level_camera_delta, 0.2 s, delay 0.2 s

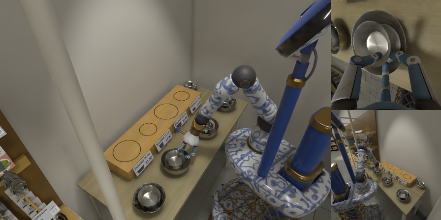R 43 1034 832, -42 88 -24, 75 48 45, 19, tips 0 -18 146, 15 9 146, -15 8 146. Camera 1107, -4 65 76, 100 5 0

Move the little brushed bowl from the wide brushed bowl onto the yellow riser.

R494505495500500500501t500501500i500501500m500502500
